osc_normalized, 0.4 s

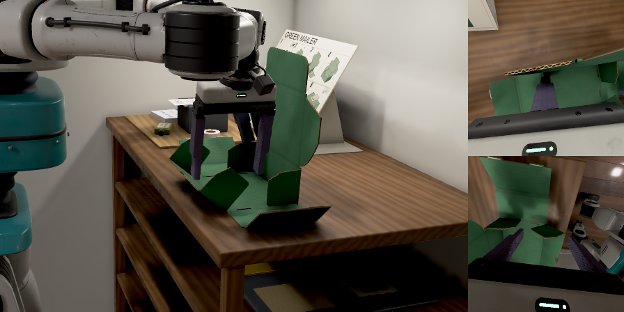R 405 -160 86, 0 21 -98, -100 0 0, 108. L 525 55 85, 26 -20 -95, 0 -98 20, 0. Base. Camera 22 -1213 430, 34 90 -27, 94 -34 3

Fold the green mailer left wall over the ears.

[0.104, -0.003, -0.023, -0.003, 0.001, 0.002, -0.28, 0.000, 0.000, 0.000, 0.000, 0.000, 0.000, 1.00, 0.000, 0.000, 0.000]
